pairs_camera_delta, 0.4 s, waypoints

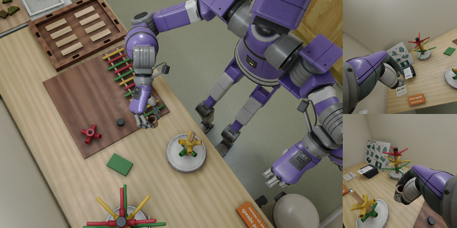R -61 23 1108, 39 65 65, -58 72 -37, 21, tips 15 29 124, 23 63 125, 5 66 125, -10 43 56. L 267 152 844, -6 40 92, 72 -62 32, 14, tips 15 -32 124, 23 -61 125, 6 -61 125, -10 -40 66. Base. Camera 1266, 6 -40 -92

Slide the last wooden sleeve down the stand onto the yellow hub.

R: position x=+133 y=+25 z=-54 rotation rx=+2.8 ry=-12.0 rz=-26.4 grip=-15 thumb thumb_x=+1 thumb_y=+24 thumb_z=-8 index index_x=-2 index_y=-11 index_z=-4 middle middle_x=+0 middle_y=-13 middle_z=-5 ring ring_x=+0 ring_y=+0 ring_z=+0 | L: position x=+0 y=+0 z=+0 grip=+1 thumb thumb_x=+0 thumb_y=+0 thumb_z=+0 index index_x=+0 index_y=+0 index_z=+0 middle middle_x=+0 middle_y=+0 middle_z=+0 ring ring_x=+0 ring_y=+0 ring_z=+0 | base forward=+0 left=+0 turn_left=+0.0
